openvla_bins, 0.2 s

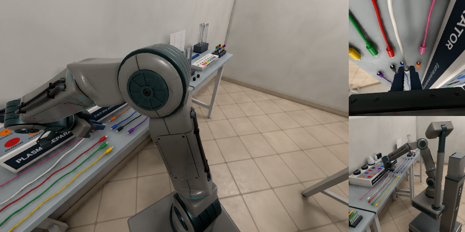R -299 39 538, 25 17 95, -79 -53 30, 12. Base. Camera 452, 0 -73 -69

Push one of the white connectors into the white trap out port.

157 110 140 116 126 167 0 128 128 128
